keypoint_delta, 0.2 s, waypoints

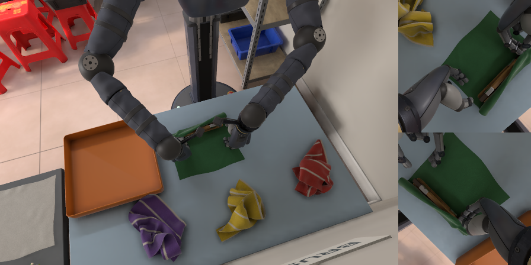R -99 806 379, -24 55 80, 41 80 -44, 0, tips 15 49 120, 23 53 124, 5 52 124, -10 43 56, -22 42 51. L 86 799 403, -20 72 66, 1 -68 74, 41, tips 15 -19 124, 24 -75 126, 7 -75 126, -10 -40 66, -21 -39 59. Base. Camera 847, -3 89 45, 100 3 0

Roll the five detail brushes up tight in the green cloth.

R498499501503502500503502499t503515492i497490495m500491494r500500500l500500500 L513461508511548465517528439t500502500i499498500m500499500r500500499l500500500 B500500500
